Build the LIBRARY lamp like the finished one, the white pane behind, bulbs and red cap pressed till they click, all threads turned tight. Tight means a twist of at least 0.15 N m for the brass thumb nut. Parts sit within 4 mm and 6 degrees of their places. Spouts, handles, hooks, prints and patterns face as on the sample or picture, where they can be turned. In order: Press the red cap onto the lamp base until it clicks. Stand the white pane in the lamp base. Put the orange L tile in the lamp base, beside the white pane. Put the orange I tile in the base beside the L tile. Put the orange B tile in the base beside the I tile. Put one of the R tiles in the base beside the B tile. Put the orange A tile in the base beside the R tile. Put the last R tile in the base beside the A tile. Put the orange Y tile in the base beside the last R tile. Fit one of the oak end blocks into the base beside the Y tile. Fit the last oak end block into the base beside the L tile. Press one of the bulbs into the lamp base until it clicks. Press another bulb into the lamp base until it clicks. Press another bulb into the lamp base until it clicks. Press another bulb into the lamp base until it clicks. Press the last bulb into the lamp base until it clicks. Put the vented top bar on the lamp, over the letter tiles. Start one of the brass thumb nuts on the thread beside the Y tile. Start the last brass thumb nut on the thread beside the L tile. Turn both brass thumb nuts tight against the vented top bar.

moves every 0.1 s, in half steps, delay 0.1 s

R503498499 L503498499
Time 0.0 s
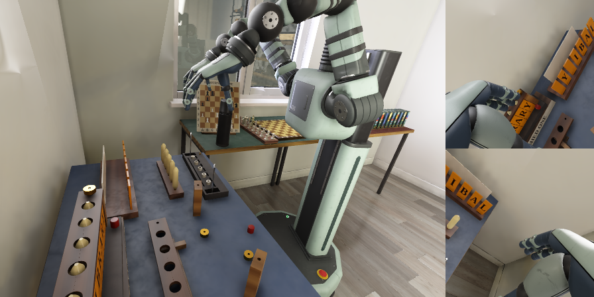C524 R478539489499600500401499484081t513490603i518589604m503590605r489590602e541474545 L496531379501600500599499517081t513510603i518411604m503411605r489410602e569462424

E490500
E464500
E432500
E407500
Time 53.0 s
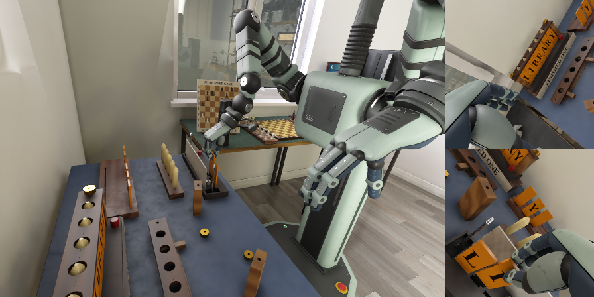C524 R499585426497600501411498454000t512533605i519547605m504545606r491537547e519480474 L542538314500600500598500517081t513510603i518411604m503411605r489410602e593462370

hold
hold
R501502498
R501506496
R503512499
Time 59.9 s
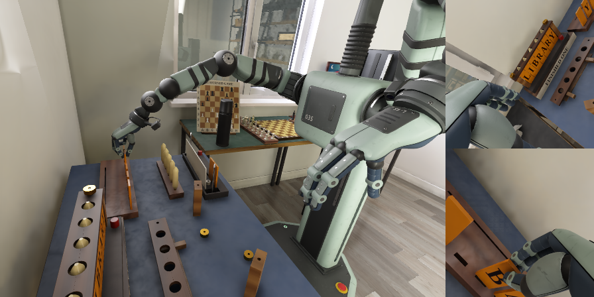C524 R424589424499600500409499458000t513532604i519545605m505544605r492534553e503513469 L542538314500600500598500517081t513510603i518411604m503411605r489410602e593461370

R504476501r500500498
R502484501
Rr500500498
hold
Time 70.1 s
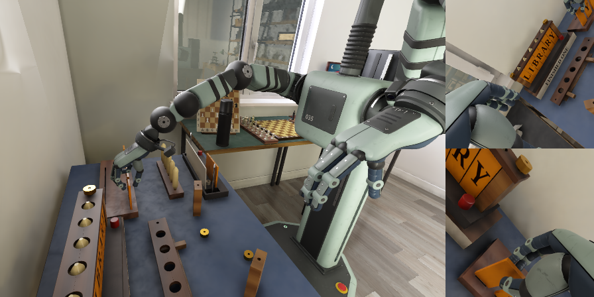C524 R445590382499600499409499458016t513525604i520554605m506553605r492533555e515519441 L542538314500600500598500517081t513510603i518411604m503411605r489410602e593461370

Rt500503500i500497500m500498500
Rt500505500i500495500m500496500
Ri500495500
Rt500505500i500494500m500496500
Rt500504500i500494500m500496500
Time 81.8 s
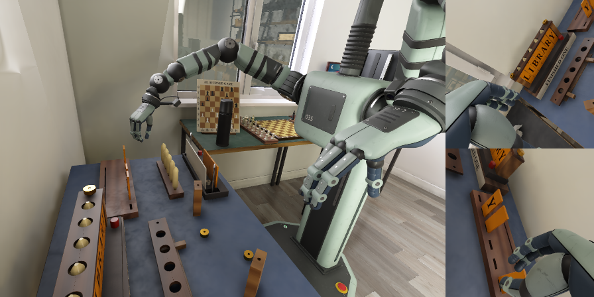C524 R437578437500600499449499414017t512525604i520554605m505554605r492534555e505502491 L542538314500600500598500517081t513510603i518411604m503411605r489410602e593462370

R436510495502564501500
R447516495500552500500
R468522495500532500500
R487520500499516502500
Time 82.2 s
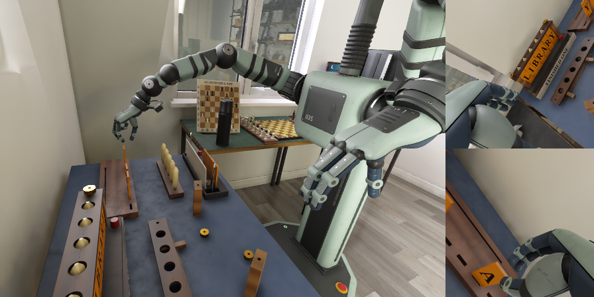C524 R422580435500600500412500452017t512525604i520554606m505554605r492534555e503508479 L542538314500600500598500517081t513510603i518411604m503411605r489410602e593462370

R497510501
hold
hold
hold
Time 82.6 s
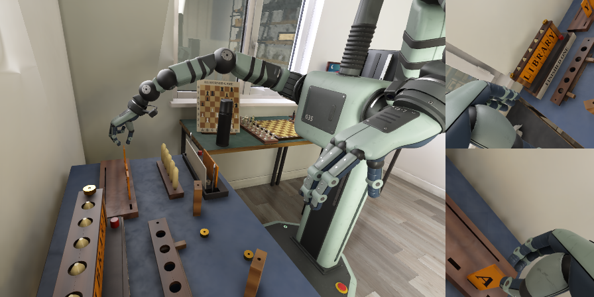C524 R419583435499600499409499458017t512525604i520554606m505554605r492534555e503511476 L542538314500600500598500517081t513510603i518411604m503411605r489410602e593461370

R504510501
R504520501503500499500
R503524503
R504522501
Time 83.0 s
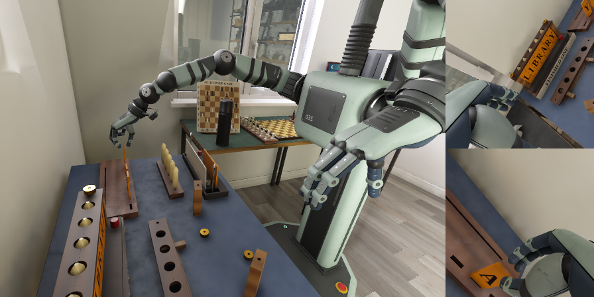C524 R420586435500600500409500458017t512525604i520554605m505554605r492534555e502512476 L542538314500600500598500517081t513510603i518411604m503411605r489410602e593461370

R504520501
R502516501
R502508501
hold
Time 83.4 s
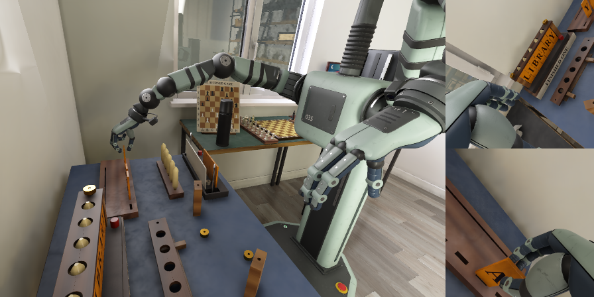C524 R420590435500600501409500458017t512525604i520554605m505554605r492534555e502515475 L542538314500600500598500517081t513510603i518411604m503411605r489410602e593461370

hold
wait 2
Rt500503500i500496500m500496500
Rt500505500i500494500m500495500
Ri500494500m500495500
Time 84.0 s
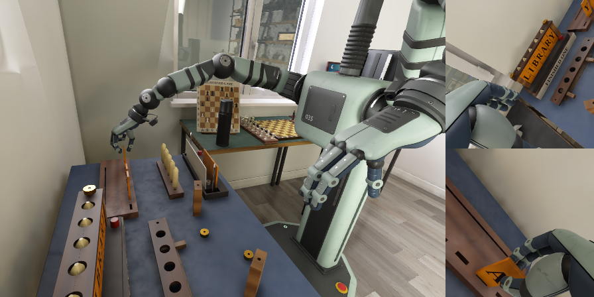C524 R420590435500600501409500458015t512525604i520553606m505553605r492534555e502516475 L542538314500600500598500517081t513510603i518411604m503411605r489410602e593461370

Rt500505500i500494500m500494500
Rt500504500i500494500m500494500
Rt500505500i500494500m500494500
Rt500503499i499497499m500498499
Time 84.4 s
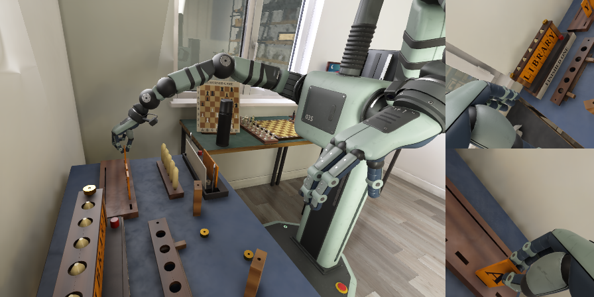C524 R420590435500600501409500458003t513530605i520546606m505545606r492534555e502516475 L542538314500600500598500517081t513510603i518411604m503411605r489410602e593461370

Rt501510496i499496497m500497497r500500499
Rt502516494i498495497m499495496r500500497
Rt502517493i498494496m499494496
R502492501i498492497m499492497
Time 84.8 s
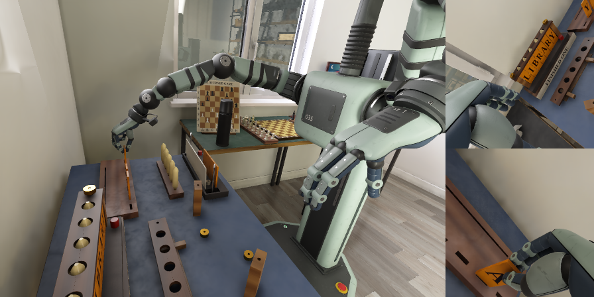C524 R420590435500600501409500458001t513532604i520545605m505545605r492534553e502516475 L542538314500600500598500517081t513510603i518411604m503411605r489410602e593462370

R502482501r500500498
R504474501t502515495r500500498
R504472501m500492496r500500498
R504478501
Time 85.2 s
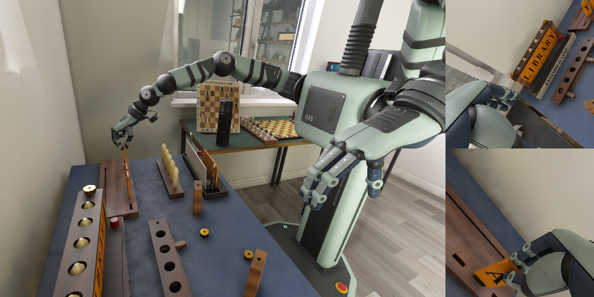C524 R420587435500600501409500458000t512532604i520545606m505545606r492534551e502514475 L542538314500600500598500517081t513510603i518411604m503411605r489410602e593461370

Rt502515494r500501498
R502496501
hold
Rr500501498
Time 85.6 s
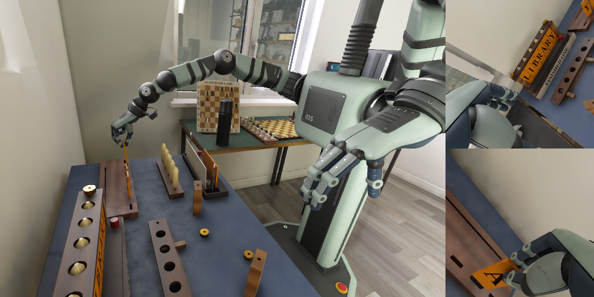C524 R420585435500600501409500458000t513532604i520545606m506545606r492535549e502512475 L542538314500600500598500517081t513510603i518411604m503411605r489410602e593461370

R506490502
R511474504
R527454509499500502500
R551442513
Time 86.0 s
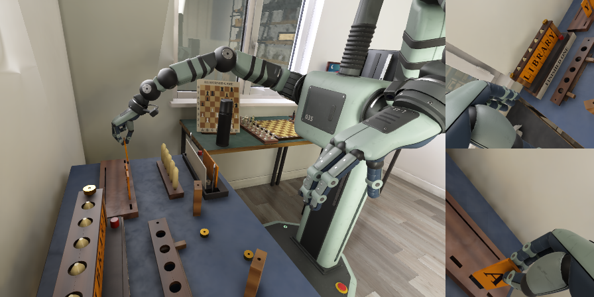C524 R421581435500600501409500458000t513532604i520545606m506545606r492536547e503510476 L542538314500600500598500517081t513510603i518411604m503411605r489410602e593461370

R572438518499500502500e526426561
R587444523499500502500
R593452525499500502500
R597460525
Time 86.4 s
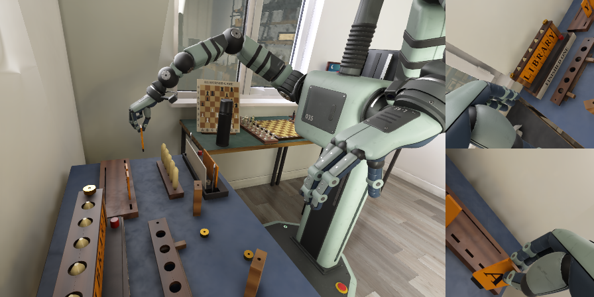C524 R436569440497600500409498458000t513532604i520545606m506545606r492536547e509494489 L542538314500600500598500517081t513510603i518411604m503411605r489410602e593461370

R600464523502500501500
R601468526501500503500
R603474526
R605482525500500500500
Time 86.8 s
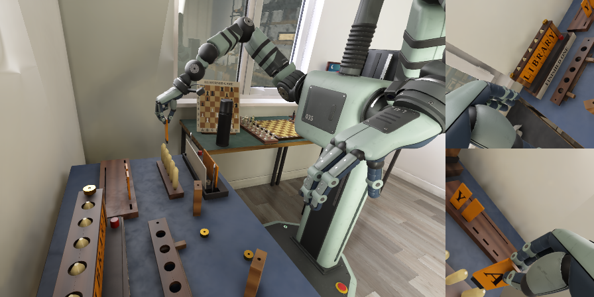C524 R457562445495600500409496458000t513532604i520545606m506545606r492536547e519482503 L542538314500600500598500517081t513510603i518411604m503411605r489410602e593461369

R604498525500502500500
R600516523501502503500e526494534
R589542518e506506519
R572568512e482514496
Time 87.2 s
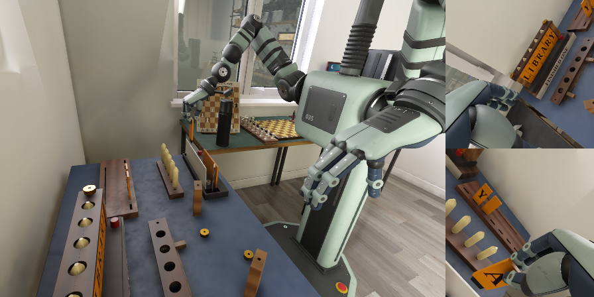C524 R479563450493600501409494459000t513532604i520545606m506545606r492536547e528478512 L542538314500600500598500517081t513510603i518411604m503411605r489410602e593462369

R550582508500500500500
R528580503
R515566501
R507546498
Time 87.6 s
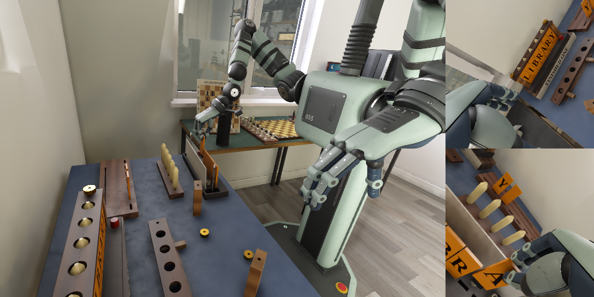C524 R488580451493600501409494459000t513532604i520545606m506545606r492536547e521483510 L542538314500600500598500517081t513510603i518411604m503411605r489410602e593462369

R504526499
R502510501
hold
hold
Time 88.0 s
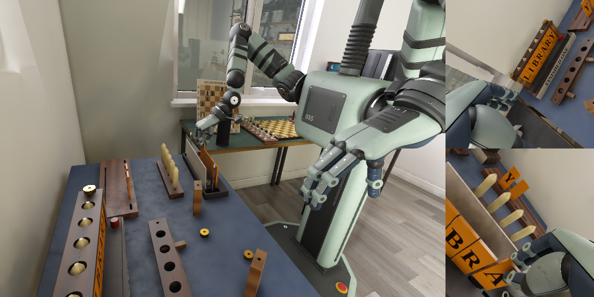C524 R488585451493600501409494459000t513532604i520545606m506545606r492536547e517487507 L542538314500600500598500517081t513510603i518411604m503411605r489410602e593461370

hold
hold
hold
R503498499
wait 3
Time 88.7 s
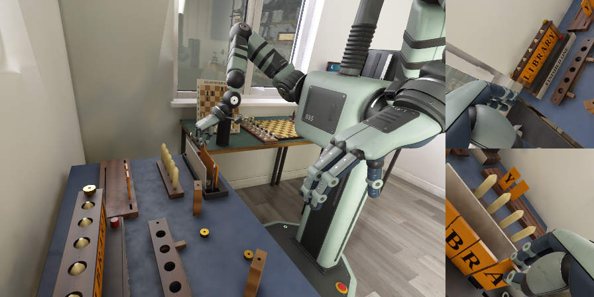C524 R488585451493600501409494459000t513532604i520545606m506545606r492536547e517487507 L542538314500600500598500517081t513510603i518411604m503411605r489410602e593462370

R502502501499502502500
R503506499499502504500
R503510499
R502514501
R502516501
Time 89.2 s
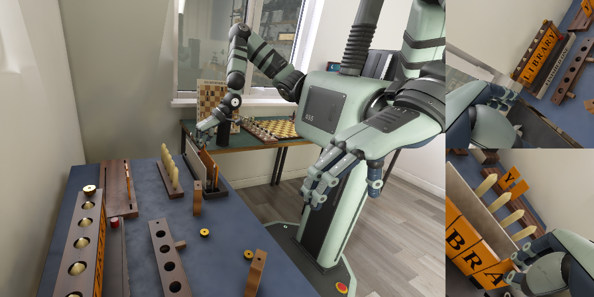C524 R488586451491600500409492460000t513532604i520545606m506545606r492536547e516488505 L542538314500600500598500517081t513510603i518411604m503411605r489410602e593462370

R502516501
R500510500
hold
hold
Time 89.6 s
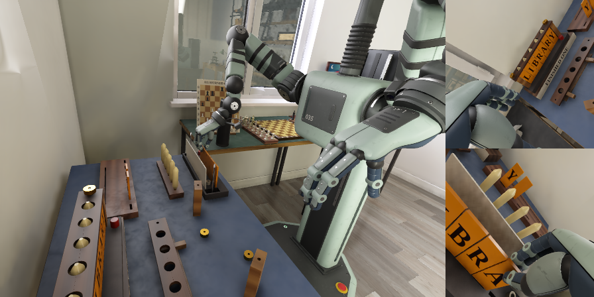C524 R488590451491600500409492460000t513532604i520545606m506545606r492536547e514490504 L542538314500600500598500517081t513510603i518411604m503411605r489410602e593462370

hold
Rt501508498i499496499m499496498
Rt500501500i500499500m500499500
Rt500499500i500501500m500501500
hold
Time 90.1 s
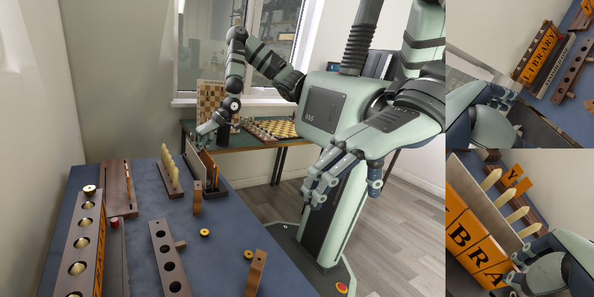C524 R488590451491600500409492460001t513531605i520545606m506545606r492536547e514490504 L542538314500600500598500517081t513510603i518411604m503411605r489410602e593461370

Rt500500499i500501499m500501499
Rt500499500i500501500m500501500
Rt500495500i500505500m500505500
Rt500493500i500508500m500508500r500499504
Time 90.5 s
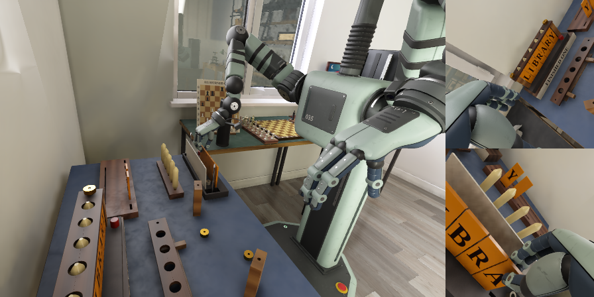C524 R488590451491600500409492460004t513530604i520547606m506547606r492536547e514490504 L542538314500600500598500517081t513510603i518411604m503411605r489410602e593462370

Rt500495500
Rt500498500i500504500m500503500r500500505
Rt500501500i500501500r500499505
Rt500501500
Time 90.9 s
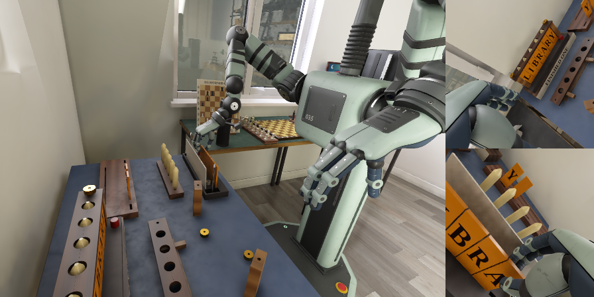C524 R488590451491600500409492460017t513524605i520554606m506554606r492535550e514490504 L542538314500600500598500517081t513510603i518411604m503411605r489410602e593462370

R502492501r500499503
R502478501
R494466494
R480460483
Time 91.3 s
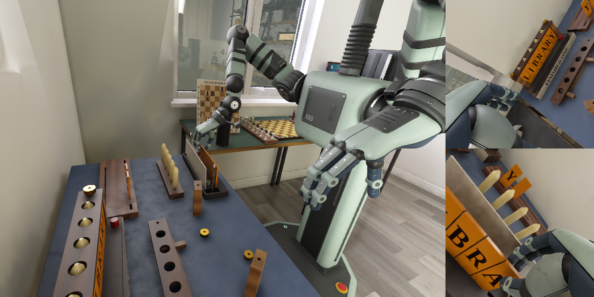C524 R488589451491600500409492460017t513525605i520554606m506554606r492534555e515488505 L542538314500600500598500517081t513510603i518411604m503411605r489410602e593462370

R459464465501500498500
R440474446
R427484435499498497500
R424488432499498497500e477516448
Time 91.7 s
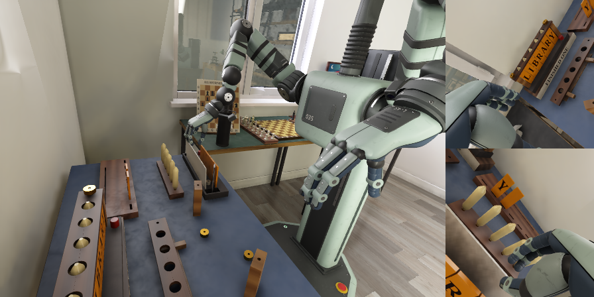C524 R480581443492600501409493460017t513525605i520554606m506554606r492534555e517484500 L542538314500600500598500517081t513510603i518411604m503411605r489410602e593462369

R423490434501500498500e477522444
R425492434501500498500e478524435
R424494432499498496500
R424494432
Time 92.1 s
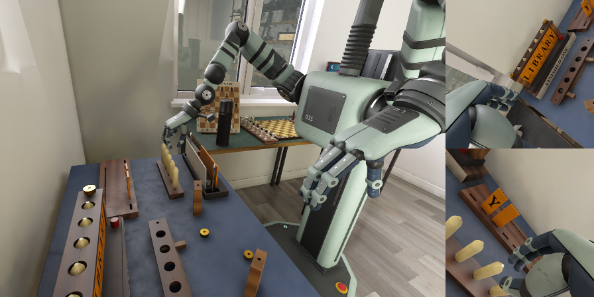C524 R463579429495600501409496459017t513525605i520554606m506554606r492534556e512488487 L542538314500600500598500517081t513510603i518411604m503411605r489410602e593462370

R423496434499500497500
R421496433
R424500436500498500500
R429506440500498500500
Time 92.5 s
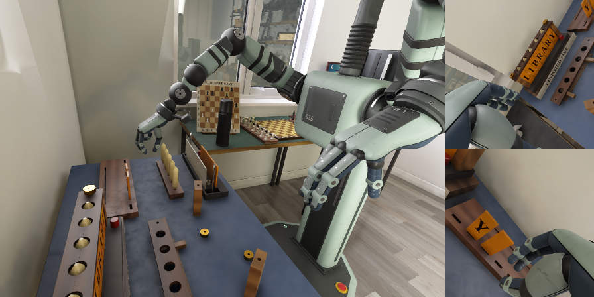C524 R449578415498600500409498459017t513525605i520554606m506554606r492534556e509496472 L542538314500600500598500517081t513510603i518411604m503411605r489410602e593461370

R444512454
R469518475
R488516492
R497508501
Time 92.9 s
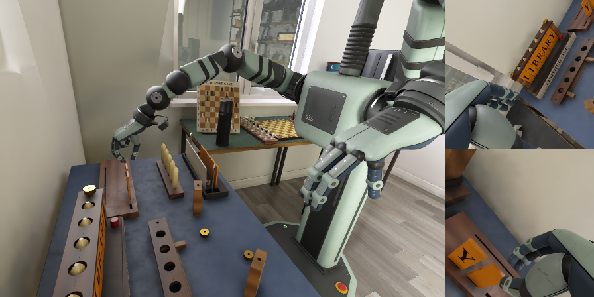C524 R435581403499600500409500458017t513525605i520554606m506554606r492534556e508508458 L542539314500600500598500517081t513510603i518411604m503411605r489410602e593461370

hold
hold
hold
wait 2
R503496505
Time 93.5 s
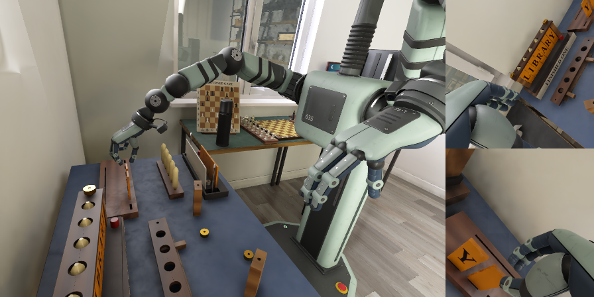C524 R435583403499600500409499458017t513525605i520554606m506554606r492534556e508510458 L542538314500600500598500517081t513510603i518411604m503411605r489410602e593461370

hold
hold
hold
R502510501501500498500
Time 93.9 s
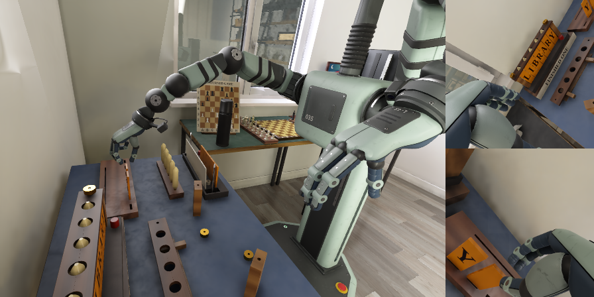C524 R435583403499600500409499458017t513525605i520554606m506554606r492534556e508509458 L542538314500600500598500517081t513510603i518411604m503411605r489410602e593461370

R502522501
R501526503
R501526503
R503522503
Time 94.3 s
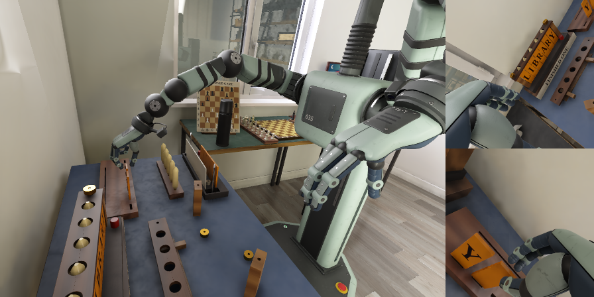C524 R435587403500600500409500458017t513525605i520554606m506554606r492534556e507512457 L542538314500600500598500517081t513510603i518411604m503411605r489410602e593461370

R504516501
hold
hold
hold
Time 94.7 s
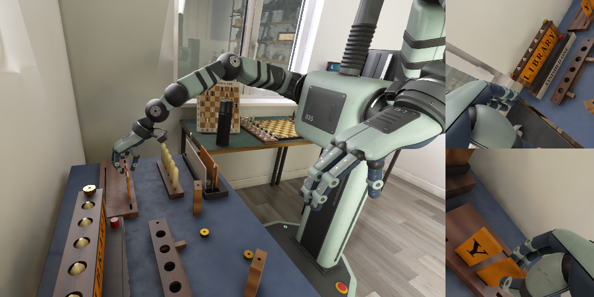C524 R435590403499600500409500458017t513525605i520554606m506554606r492534556e507514457 L542538314500600500598500517081t513510603i518411604m503411605r489410602e593461370

R501498503t500504500i500495500m499495500
Rt500505500i500494500m499494500
Rt500505500i500493500m500494500
Rt500505500i500493499m500494499
Rt500505500i500493499m500494499
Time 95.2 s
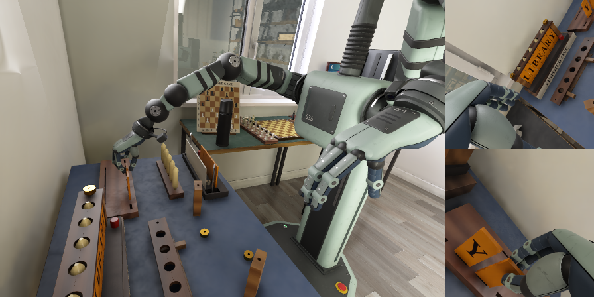C524 R435590403499600500409500458007t513529605i520549606m505548606r492534556e507514457 L542538314500600500598500517081t513510603i518411604m503411605r489410602e593461370

Rt500503500m500495500
Rt501506498i499498499m500498499r500500499
Rt501513495i498496498m500496497r500500498
Rt502517493i498494497m499494496r500500497
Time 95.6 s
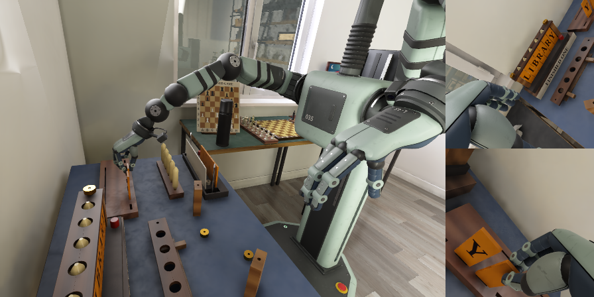C524 R435590403499600500409500458002t513531605i521545606m505545606r492534555e507514457 L542538314500600500598500517081t513510603i518411604m503411605r489410602e593461370

Ri498493497
R502492501i498491497m499492496r500500498
R502480501r500500498
R501474503r500500498
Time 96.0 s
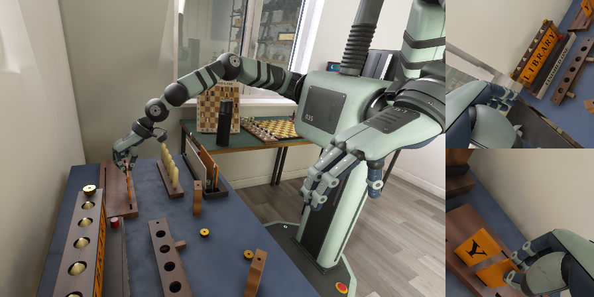C524 R435590403499600500409500458000t513532604i521545606m505545605r492534552e507514457 L542538314500600500598500517081t513510603i518411604m503411605r489410602e593461370

R503474503
R503480503t502516494r500500498
R501488503
hold
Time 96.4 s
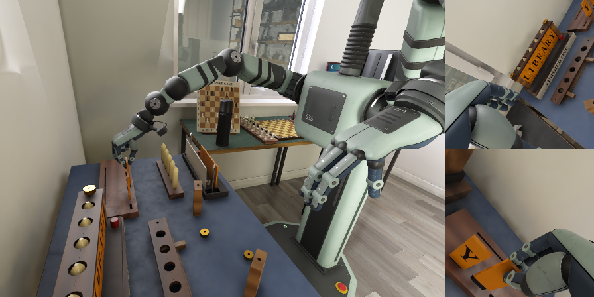C524 R435585403499600500409499458000t513532604i521544606m505545605r492534550e507511457 L542538314500600500598500517081t513510603i518411604m503411605r489410602e593461370

Rr500501498
hold
R504498501
R504496501
R506482506498492499500r500501499
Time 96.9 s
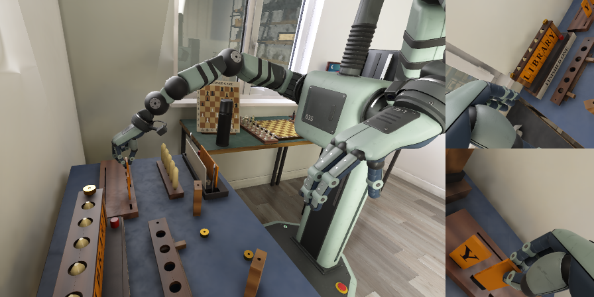C524 R435585403499600500409500458000t513532604i521544606m505545605r492535548e507511457 L542538314500600500598500517081t513510603i518411604m503411605r489410602e593461370

R511466512498478499500
R522450529498460499500
R538442544500446500500
R545444553498436499500
